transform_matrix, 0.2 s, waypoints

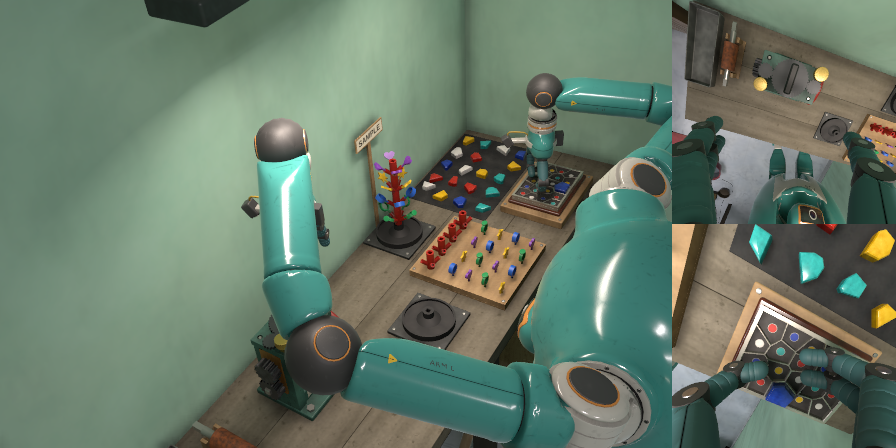R 228 -545 53, 1 0 -100, 28 -96 0, 30, tips 0 -24 129, 12 23 130, -12 23 130. L 501 79 308, 0 0 -100, 0 -100 0, 126, tips 0 75 145, 12 -74 147, -12 -74 147. Base. Camera 78 821 1080, 34 -70 -63, -93 -34 -13
right matrix: 0.961 0.276 0.007 0.228 0.276 -0.961 0.003 -0.545 0.007 -0.001 -1.000 0.053; gripper: 0.030; thumb: 0.000 -0.024 0.129; index: 0.012 0.023 0.130; middle: -0.012 0.023 0.130
left matrix: 1.000 0.004 -0.001 0.501 0.004 -1.000 -0.001 0.079 -0.001 0.001 -1.000 0.308; gripper: 0.126; thumb: 0.000 0.075 0.145; index: 0.012 -0.074 0.147; middle: -0.012 -0.074 0.147
base: 0.000 0.000 0.000

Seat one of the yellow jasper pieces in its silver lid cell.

right matrix: 0.902 0.432 0.006 0.284 0.432 -0.902 0.004 -0.536 0.007 -0.002 -1.000 0.054; gripper: 0.029; index: 0.012 0.022 0.130
left matrix: 1.000 0.004 -0.002 0.501 0.004 -1.000 -0.002 0.079 -0.002 0.002 -1.000 0.308
